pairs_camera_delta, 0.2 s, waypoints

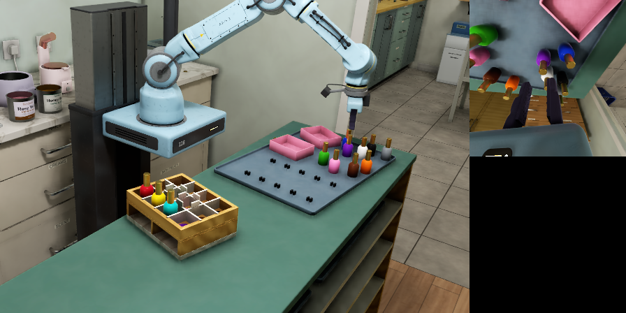R 364 -106 1591, -2 92 40, 22 -38 90, 26. Base. Camera 1524, 7 -91 -41

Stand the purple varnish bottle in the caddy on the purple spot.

position x=+0 y=+7 z=+4
